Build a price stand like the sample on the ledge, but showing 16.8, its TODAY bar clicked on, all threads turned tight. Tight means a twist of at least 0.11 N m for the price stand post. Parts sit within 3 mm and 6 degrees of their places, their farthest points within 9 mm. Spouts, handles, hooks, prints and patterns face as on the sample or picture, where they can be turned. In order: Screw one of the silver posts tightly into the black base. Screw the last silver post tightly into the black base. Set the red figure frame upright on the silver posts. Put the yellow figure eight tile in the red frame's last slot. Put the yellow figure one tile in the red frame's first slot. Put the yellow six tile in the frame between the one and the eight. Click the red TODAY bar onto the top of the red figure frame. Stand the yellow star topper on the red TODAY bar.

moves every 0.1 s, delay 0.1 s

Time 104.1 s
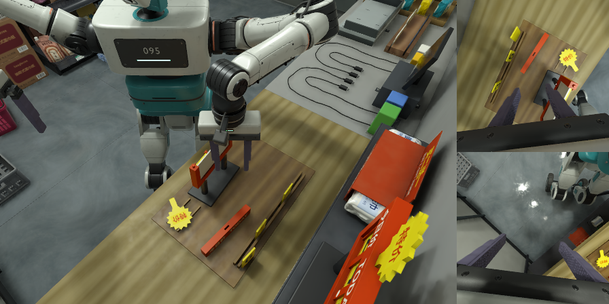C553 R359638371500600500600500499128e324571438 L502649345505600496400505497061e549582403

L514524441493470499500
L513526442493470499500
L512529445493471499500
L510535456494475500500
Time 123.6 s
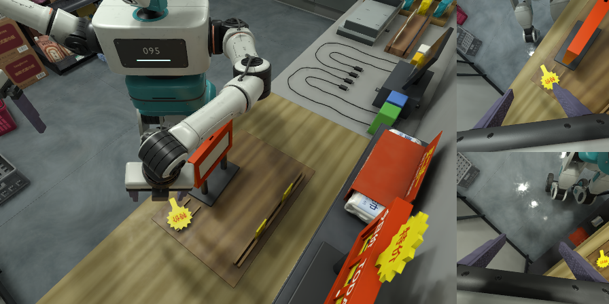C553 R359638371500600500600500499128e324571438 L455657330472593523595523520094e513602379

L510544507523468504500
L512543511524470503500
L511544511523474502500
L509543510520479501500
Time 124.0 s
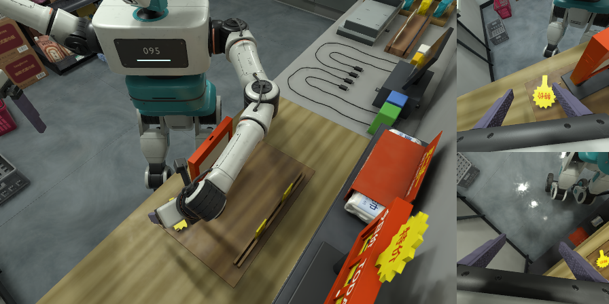C553 R359638371500600500600500500128e324571438 L459676334454581537573512567094e519617378

L506535506512488500500
L503523503505495499500
L500511501
L500504500
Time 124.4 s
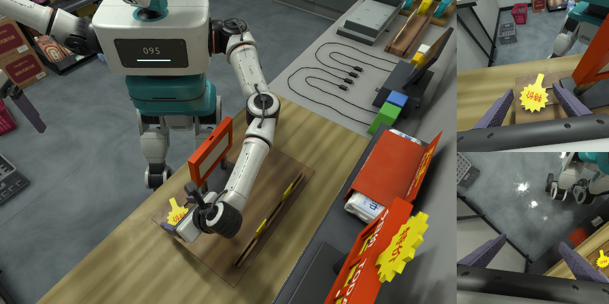C553 R359638371500600500600500499128e324571438 L461689336447574541561499579094e521628378

hold
hold
L500505500
L500510499499500501500
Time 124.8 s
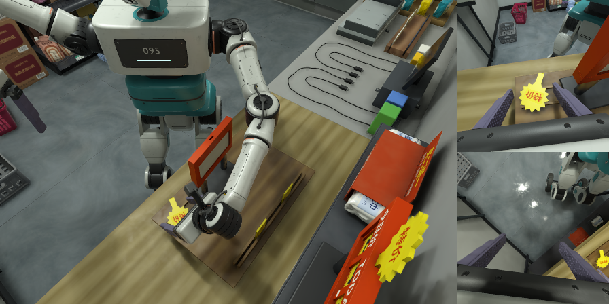C553 R359638371500600500600500499128e324571438 L461690336448575541561500579094e521629378

L500512499
L500511499
L499507500
hold
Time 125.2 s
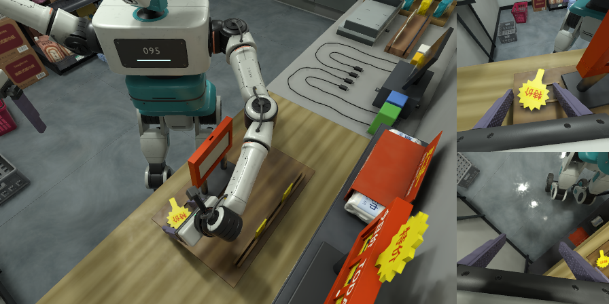C553 R359638371500600500600500499128e324571438 L461695336447574540561501579094e520631379

hold
L500500500500500500479
hold
hold
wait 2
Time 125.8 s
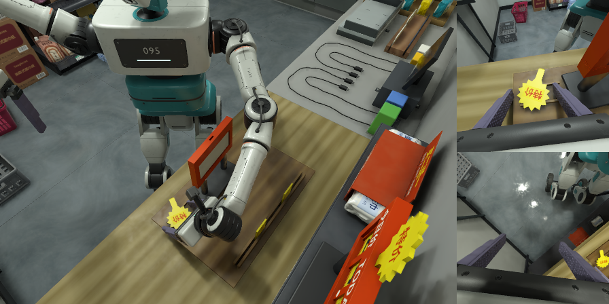C553 R359638371500600500600500499128e324571438 L461695336447574540561501579094e520631379

hold
hold
L500500500500500500494
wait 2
L500491500
L500480500500500499500
L500464498497499496500e510473499
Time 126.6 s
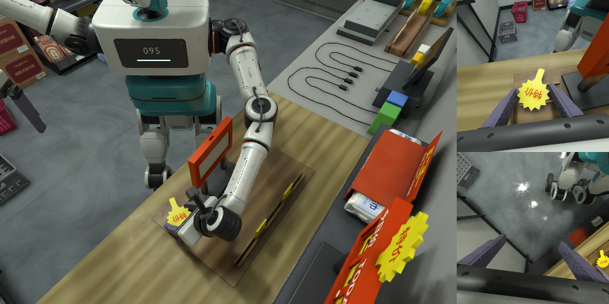C553 R359638371500600500600500499128e324571438 L461694336447574540561501579077e521631379

L498452495494498492500
L495445492488497486500
L492444489484495482500
L490442487482494480500
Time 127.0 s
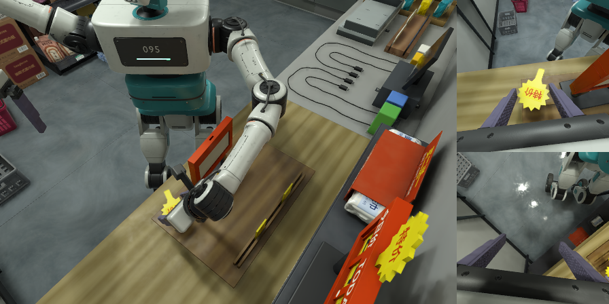C553 R359638371500600500600500499128e324571438 L460674334456584531559501581077e525615379

L488442488482494480500e477444508
L491444493482494480500
L496445499481494481500
L508449512481494482500
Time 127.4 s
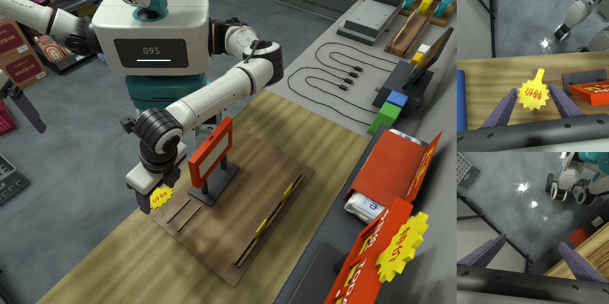C553 R359638371500600500600500499128e324571438 L455649329483598502553507585077e517592383

L521455524481494482500
L531462533480493483500
L537467539479493483500
L540472542479494482500
